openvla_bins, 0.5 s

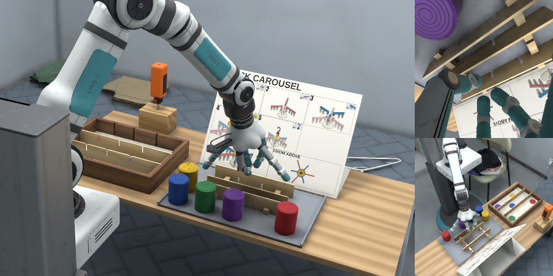R 114 76 1655, 18 77 61, 38 -63 68, 19, tips 0 -17 147, 112 -36 129, 10 14 146, -10 14 147, -112 -37 129. Camera 1257, 6 -89 -46

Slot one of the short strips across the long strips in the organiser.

126 143 135 106 115 151 30 128 128 128 128 128 128 128 128 128 128 128 128 128 128 128
